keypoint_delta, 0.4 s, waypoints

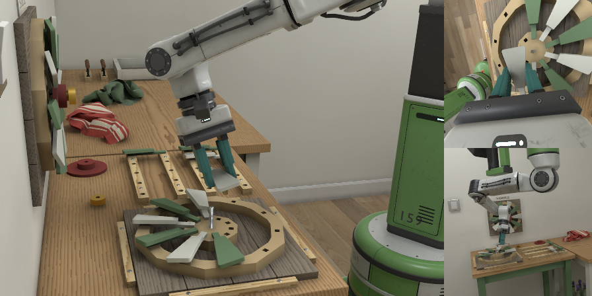R 5 367 881, 31 93 -18, -91 24 -34, 32. Base. Camera 483, 1 33 94, 100 -2 0

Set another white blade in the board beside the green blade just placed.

R543529393484505542539495535 B500500500
